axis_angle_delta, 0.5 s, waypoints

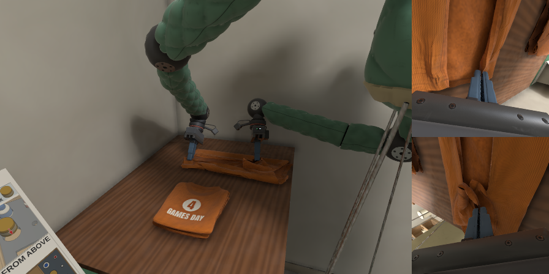R 580 -161 41, -36 42 -84, 59 -60 -55, 2. L 792 18 27, -30 53 -79, -38 69 61, 3. Base. Camera 26 562 501, 71 -59 -38, -65 -76 -4

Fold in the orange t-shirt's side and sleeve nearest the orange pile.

right position: 0.0 -0.3 -0.5; rotation: 0.92 -0.38 -0.08 0.1; gripper: 1.7
left position: 0.0 -0.1 -0.1; gripper: 1.8
base: 0.0 0.0 0.0
